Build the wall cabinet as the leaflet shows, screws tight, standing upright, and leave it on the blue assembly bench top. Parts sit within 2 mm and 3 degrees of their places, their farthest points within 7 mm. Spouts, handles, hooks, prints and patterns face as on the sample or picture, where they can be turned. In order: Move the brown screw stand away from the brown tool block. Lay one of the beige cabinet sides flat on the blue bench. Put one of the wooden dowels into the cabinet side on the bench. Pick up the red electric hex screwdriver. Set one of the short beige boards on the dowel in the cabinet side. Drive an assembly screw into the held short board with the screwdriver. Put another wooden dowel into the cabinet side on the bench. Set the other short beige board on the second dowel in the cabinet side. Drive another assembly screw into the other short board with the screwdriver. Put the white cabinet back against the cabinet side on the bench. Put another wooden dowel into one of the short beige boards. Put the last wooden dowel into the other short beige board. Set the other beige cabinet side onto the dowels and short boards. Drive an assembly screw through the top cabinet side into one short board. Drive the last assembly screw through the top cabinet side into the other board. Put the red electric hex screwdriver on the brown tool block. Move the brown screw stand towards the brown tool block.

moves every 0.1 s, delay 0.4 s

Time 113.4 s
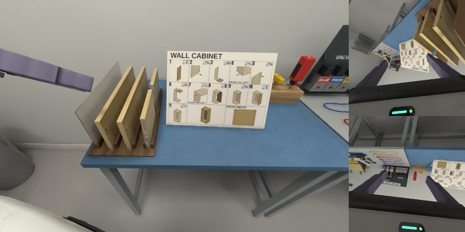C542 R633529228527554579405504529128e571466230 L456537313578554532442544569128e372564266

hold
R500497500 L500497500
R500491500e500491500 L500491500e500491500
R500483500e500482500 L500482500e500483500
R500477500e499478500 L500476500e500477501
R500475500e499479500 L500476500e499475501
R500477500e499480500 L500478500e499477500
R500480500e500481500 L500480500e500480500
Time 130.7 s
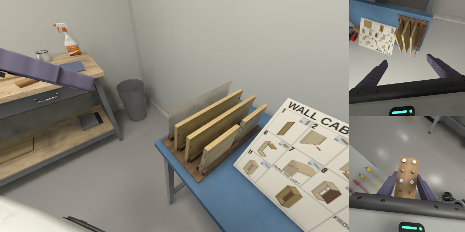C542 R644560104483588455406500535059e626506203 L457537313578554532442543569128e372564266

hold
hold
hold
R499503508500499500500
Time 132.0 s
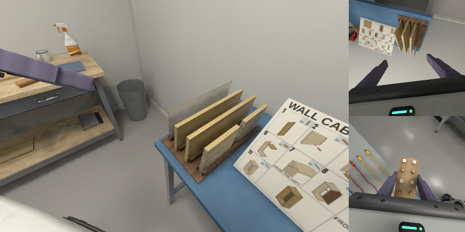C542 R642572126490588453402500521059e622502224 L456537313578554532442543569128e372564266

R496528554501490500500e473504536
R496527554501491500500
R495527554500491500500
R495528553500490500500
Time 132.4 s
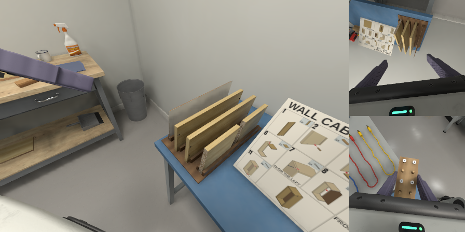C542 R640585150497588452400500506059e612501243 L456537313578554532442543569128e372564266

R496528549500491500500
R497528544500492500500
R497529537500494500500
R497529529501495500500
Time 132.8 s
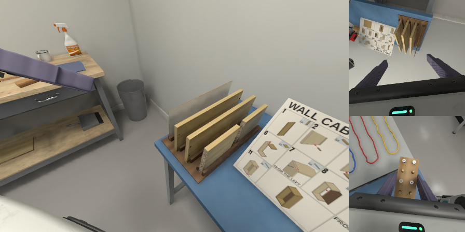C542 R638598174504587452400500491059e599504259 L456537313578554532442543569128e372564266

R499527520501496500500
R499524512e501514505
R500517506
R500510502500500500524
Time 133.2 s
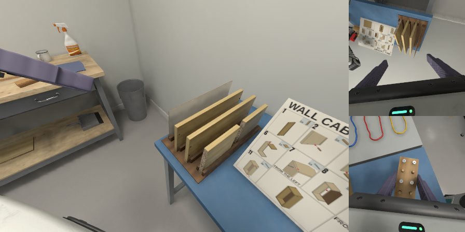C542 R637611192510587452402500480059e588510269 L456537313578554532442543569128e372564266

R500505500
hold
hold
hold
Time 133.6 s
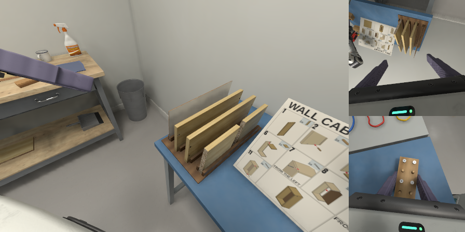C542 R637621196511587453403500477059e588516272 L456537313578554532442544569128e372564266

hold
hold
hold
R500498500
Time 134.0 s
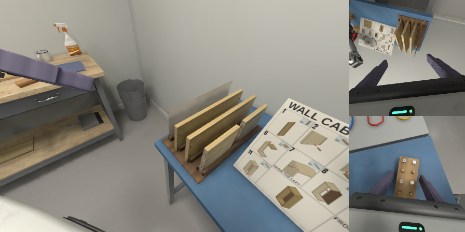C542 R637622196511587453403500477083e588517272 L456537313578554532442544569128e372564266

R500492500
R499483500
R499468499
R498456498
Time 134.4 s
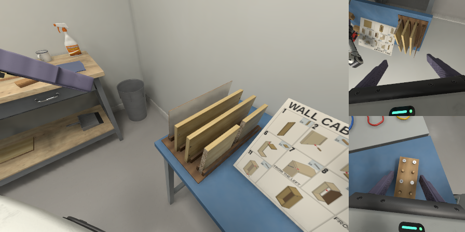C542 R637622196511587453403500477083e588517272 L456537313578554532442544569128e372564266

R495450496
R491449494
R489452492
R489456491
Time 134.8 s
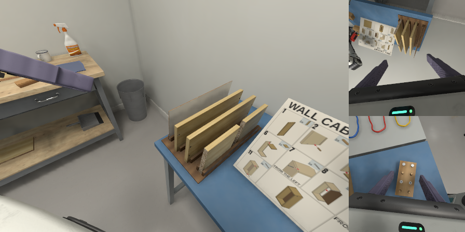C542 R637611196511587453403500477083e584512272 L456537313578554532442544569128e372564266

R491468493
R495481495e491497500
R498491497e496501502
hold
